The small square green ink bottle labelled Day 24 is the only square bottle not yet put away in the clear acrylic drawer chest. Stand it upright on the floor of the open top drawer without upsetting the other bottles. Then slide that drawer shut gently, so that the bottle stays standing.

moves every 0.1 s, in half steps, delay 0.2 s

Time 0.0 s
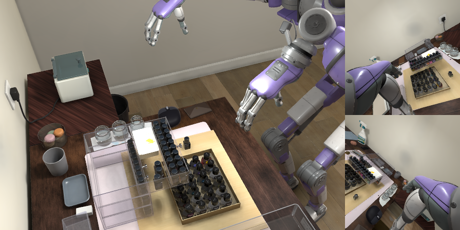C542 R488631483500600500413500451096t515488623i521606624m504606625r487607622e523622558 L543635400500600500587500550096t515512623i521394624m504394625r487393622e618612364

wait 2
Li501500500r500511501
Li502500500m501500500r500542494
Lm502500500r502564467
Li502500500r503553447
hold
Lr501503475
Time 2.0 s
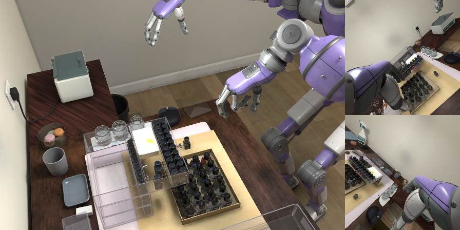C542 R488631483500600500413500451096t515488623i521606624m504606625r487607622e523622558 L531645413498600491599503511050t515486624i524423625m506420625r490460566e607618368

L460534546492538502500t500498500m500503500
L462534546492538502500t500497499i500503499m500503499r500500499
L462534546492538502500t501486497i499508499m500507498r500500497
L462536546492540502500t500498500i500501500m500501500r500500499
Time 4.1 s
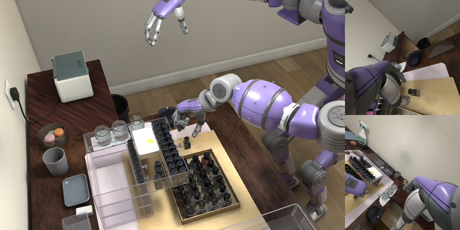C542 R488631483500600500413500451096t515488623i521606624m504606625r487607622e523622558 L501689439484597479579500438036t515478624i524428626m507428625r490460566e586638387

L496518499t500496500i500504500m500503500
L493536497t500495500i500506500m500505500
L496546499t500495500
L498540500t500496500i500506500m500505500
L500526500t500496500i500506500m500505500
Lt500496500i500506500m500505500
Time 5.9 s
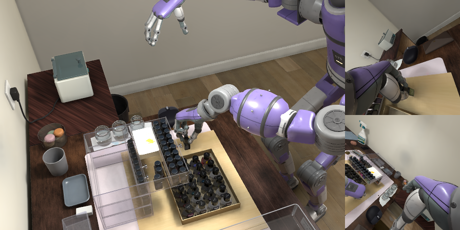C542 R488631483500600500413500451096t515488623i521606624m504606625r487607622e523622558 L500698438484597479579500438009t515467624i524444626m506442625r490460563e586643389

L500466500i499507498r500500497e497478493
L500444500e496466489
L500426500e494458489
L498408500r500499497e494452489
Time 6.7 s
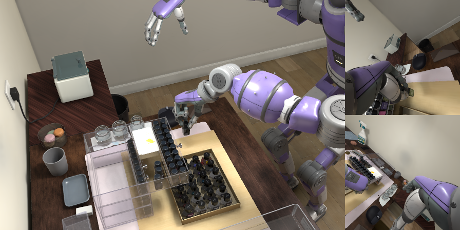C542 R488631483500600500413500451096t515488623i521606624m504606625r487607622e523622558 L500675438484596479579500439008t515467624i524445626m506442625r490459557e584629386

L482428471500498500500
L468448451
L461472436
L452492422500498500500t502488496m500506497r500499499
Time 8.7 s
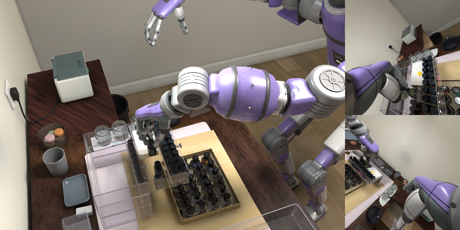C542 R488631483500600500413500451096t515488623i521606624m504606625r487607622e523622558 L477658399485597479582500442008t515466624i524444626m507442625r490457555e575620397

L500544502
L502546500e505520495
L502540500e505516495
L500528500e504510499
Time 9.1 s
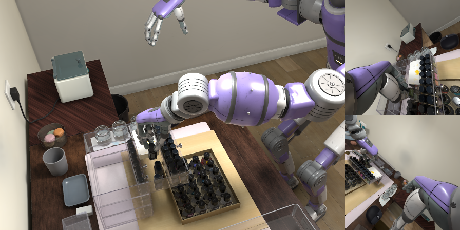C542 R488631483500600500413500451096t515488623i521606624m504606625r487607622e523622558 L477665400485597479582500442008t515466624i524444626m507442625r490457555e575624396

L498518500
L500512500
L500508500
L500502500
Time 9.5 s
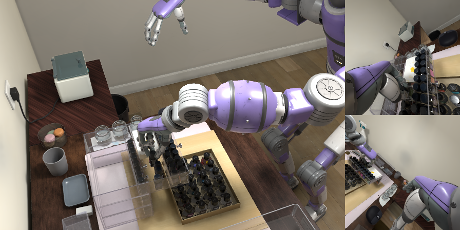C542 R488631483500600500413500451096t515488623i521606624m504606625r487607622e523622558 L477670400485597479582499442008t515466624i524444626m507442625r490457555e575625396

hold
hold
Lt501489497i499506498m499505498
Lt500496499i500502499m500502499
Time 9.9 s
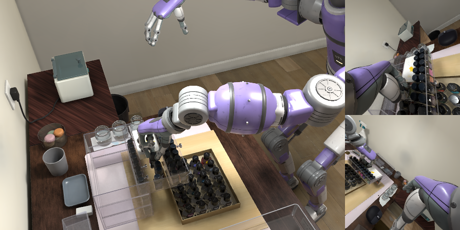C542 R488631483500600500413500451096t515488623i521606624m504606625r487607622e523622558 L477671400485597479582500442008t515466624i524444626m507442625r490457555e575626396

Lt500501500i500499500m500499500
Lt500501500
Lt500502500i499498500m500498500
Lt500502500i499498500m500498500
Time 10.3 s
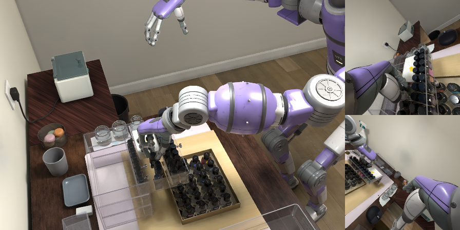C542 R488631483500600500413500451096t515488623i521606624m504606625r487607622e523622558 L477671400485597479582500442011t515468624i524443626m507441625r490457555e575626396

Lt500503500i500497500m500497500
hold
Lt500499500i500495500r500502504
Li500497500r500503506
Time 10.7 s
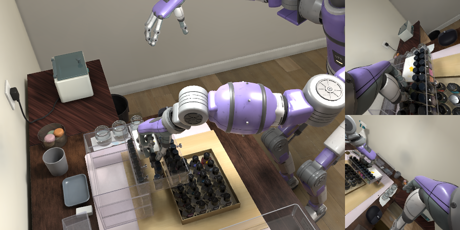C542 R488631483500600500413500451096t515488623i521606624m504606625r487607622e523622558 L477671400485597479582500442016t515471625i524441626m507438625r490457555e575625396

Li500498499r500503507
Lr500501506
Lr500500505
hold
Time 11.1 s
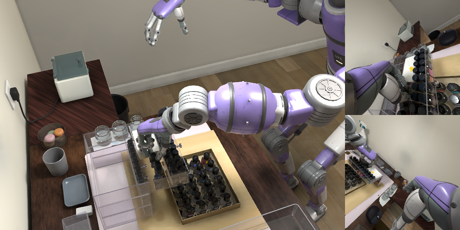C542 R488631483500600500413500451096t515488623i521606624m504606625r487607622e523622558 L477671400485597479582500442017t515469625i524437626m507438625r490460562e575625396

L500498500
L500484500
L500470500500498502500
L504458499504490509500
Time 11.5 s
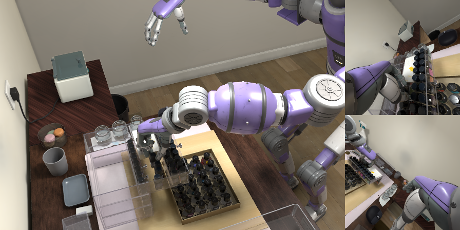C542 R488631483500600500413500451096t515488623i521606624m504606625r487607622e523622558 L477671400485597479582499442017t515469625i524437625m507438625r490460566e575625396

L512458500509482517500
L525470501512478520500
L540484507512476520500
L549496511512476522500
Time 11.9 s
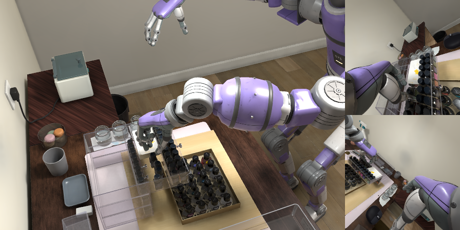C542 R488631483500600500413500451096t515488623i521606624m504606625r487607622e523622558 L478662400479596481586508449017t515469625i524437625m507438625r490460566e582625387

L553498512515476524500
L554500514515476524500e565528455
L552500514514474522500e562528464
L554502514514474522500e558540472
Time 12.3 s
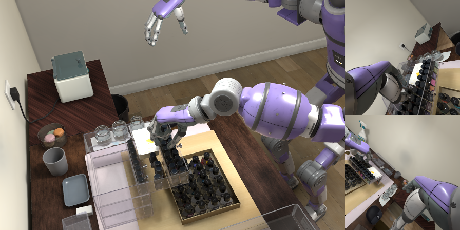C542 R489631483500600500413500451096t515488623i521606624m504606625r487607622e523622558 L488661402467593484590526466017t515469625i524437625m507438625r490460566e597630376

L553506510514474522500e554552483
L549514509513474524500e551560492
L542524508513474524500
L532536506512474522500
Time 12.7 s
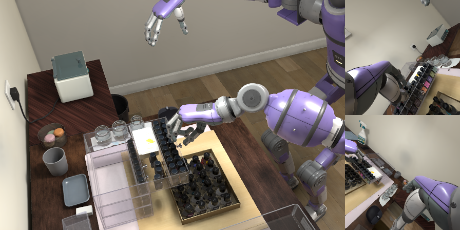C542 R488631483500600500413500451096t515488623i521606624m504606625r487607622e523622558 L498662404455588485589543486017t515469625i524437625m507438625r490460566e608640372

L523544502512474522500
L512552500513474524500
L506552499511476524500
L502544500510478520500
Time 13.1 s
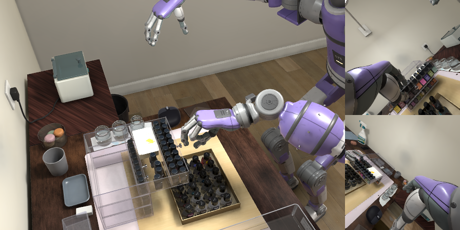C542 R488631483500600500413500451096t515488623i521606624m504606625r487607622e523622558 L504669405444581484582557506017t515469625i524437625m507438625r490460566e616655376

L502534498507482515500
L500520498503490507500
hold
hold
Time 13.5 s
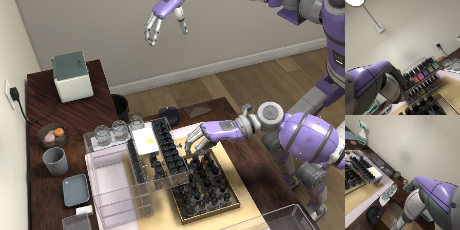C542 R488631483500600500413500451096t515488623i521606624m504606625r487607622e523622558 L504677405436575481572566521017t515469625i524437625m507438625r490460566e618666383

hold
L489500496
L478500494e484492501
L469500490e476492503
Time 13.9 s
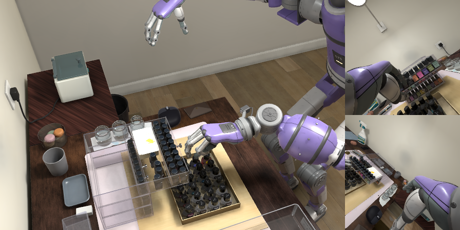C542 R489631483500600500413500451096t515488623i521606624m504606625r487607622e523622558 L503677405436575480571567522017t515469625i524437625m507438625r490460566e618666383

L466500490e474492505
L463502489e473494507
L461502489m500497501e471492510
L461500489e471494510
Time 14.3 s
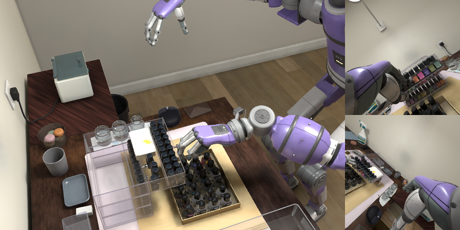C542 R489631483500600500413500451096t515488623i521606624m504606625r487607622e523622558 L497677403436574480571567522016t515469625i524437625m507440625r490460566e613664384

L461500489m500496501e471492510
L461500487e471492510
L461500487m500495501e472490512
L461500489m500495502e472490512
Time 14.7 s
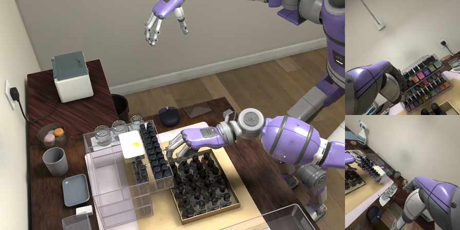C542 R489631483500600500413500451096t515488623i521606624m504606625r487607622e523622558 L489677400436575480571567522016t515469625i524437625m506439625r490460566e607663386

L463500489e472490512
L463500489m500495502e472492512
L465500488m500496501e474490513
L470502492e478492512
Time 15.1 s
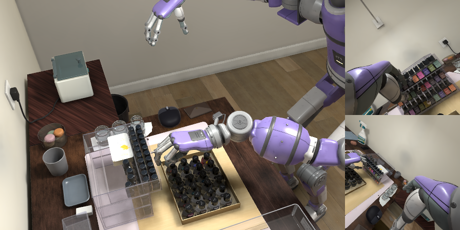C542 R489631483500600500413500451096t515488623i521606624m504606625r487607622e523622558 L482677398436574480571567522017t515469625i524437625m506437626r490460566e601661388

L476500492e482492510
L483500495e485494507
L487500494e489494504
L491500498e493498503
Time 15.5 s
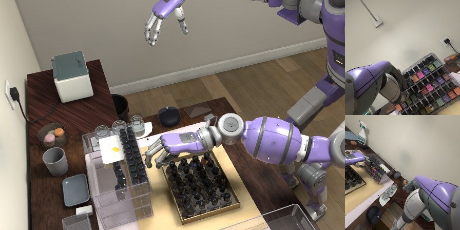C542 R488631483500600500413500451096t515488623i521606624m504606625r487607622e523622558 L477677396436575480571567522017t515469625i524437625m506437626r490460566e598660390

Lm500498501e496500503
hold
hold
L498500498
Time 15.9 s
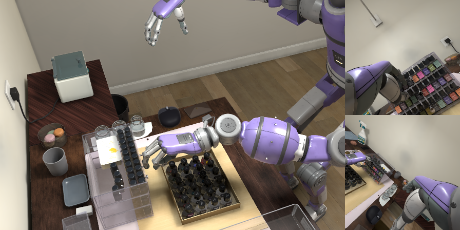C542 R488631483500600500413500451096t515488623i521606624m504606625r487607622e523622558 L476677396436574480571567522017t515469625i524437625m506437626r490460566e597660390

L496500499m500498500
L493502497
L493502497
hold
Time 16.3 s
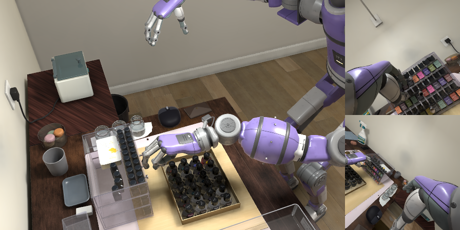C542 R489631483500600500413500451096t515488623i521606624m504606625r487607622e523622558 L475677396436574480571567522017t515469625i524437625m506438625r490460566e596659391

L496502499500500500500
hold
L498502498
L500502500t500503500i500497500m501492502
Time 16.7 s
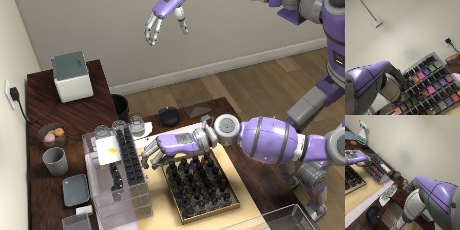C542 R489631483500600500413500451096t515488623i521606624m504606625r487607622e523622558 L475677396436574480571567522016t515469625i524437625m506439624r490460566e596659391

L511500502t500508500i500491501m501485502
L526496507t500514500i500486500m501477501
L543488512t500514500i500486500m500475499e532504475
L556480518m499488499e539502470
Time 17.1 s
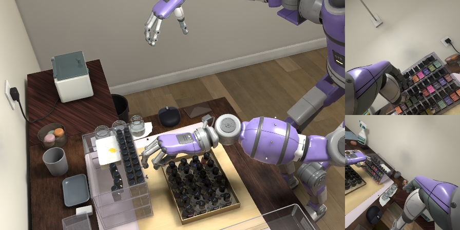C542 R488631483500600500413500451096t515488623i521606624m504606625r487607622e523622558 L477677396436574480571567522033t515476625i524429626m507426626r490460566e598660390

L563466518i500496500m499501500e541498468
L561456519m500507500e537494468
L556456516m500506500e531490472
L550460515m500503500e526490477
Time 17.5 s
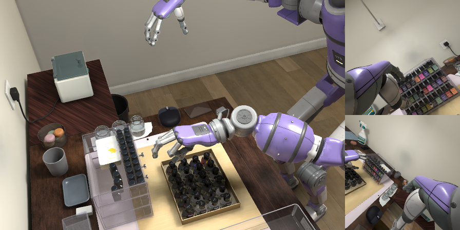C542 R488631483500600500413500451096t515488623i521606624m504606625r487607622e523622558 L489670400436574480571567522052t515486625i524421625m506417625r490460566e606660384

L537470511e517492484
L524482508e510494490
L511490504
L504496501
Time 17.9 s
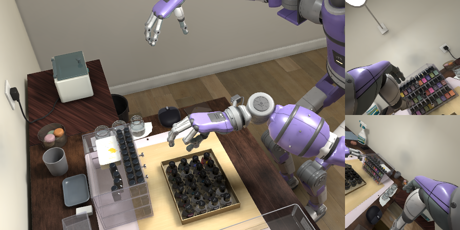C542 R488631483500600500413500451096t515488623i521606624m504606625r487607622e523622558 L497664403436574480571567522050t515486625i524421625m506420625r490460566e610658380

hold
hold
hold
hold
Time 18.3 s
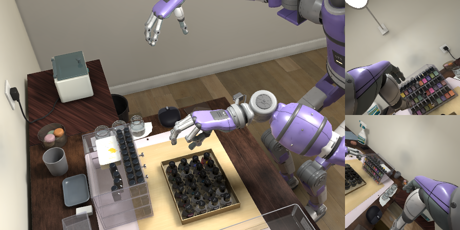C542 R488631483500600500413500451096t515488623i521606624m504606625r487607622e523622558 L497664403436574480571567522050t515486625i524421625m506420625r490460566e610658380

hold
hold
hold
hold
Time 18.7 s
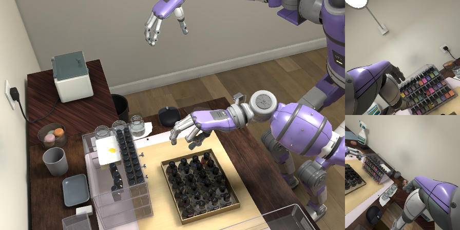C542 R488631483500600500413500451096t515488623i521606624m504606625r487607622e523622558 L497664403436574480571567522050t515486625i524421625m506420625r490460566e610658380

hold
hold
hold
hold
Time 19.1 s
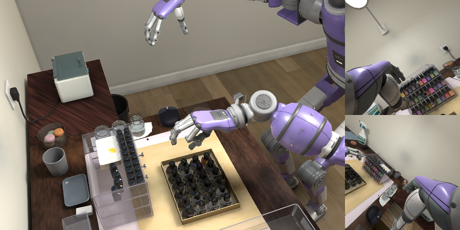C542 R488631483500600500413500451096t515488623i521606624m504606625r487607622e523622558 L497664403436574480571567522050t515486625i524421625m506420625r490460566e610658380

done
